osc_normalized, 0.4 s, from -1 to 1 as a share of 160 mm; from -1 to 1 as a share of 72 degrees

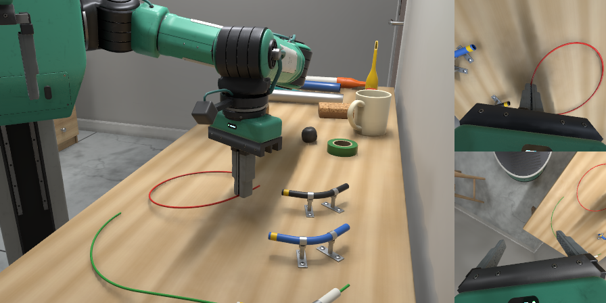R 577 -28 1042, 0 0 -100, 0 100 0, 110. L 587 308 857, 0 0 -100, -96 -29 0, 1. Camera 1121 17 1153, -84 41 -36, 44 90 0

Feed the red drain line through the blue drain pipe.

[0.000, 0.000, 0.000, 0.000, 0.000, 0.000, -1.00, 0.182, -0.100, 0.097, -0.002, 0.001, -0.480, 1.00]
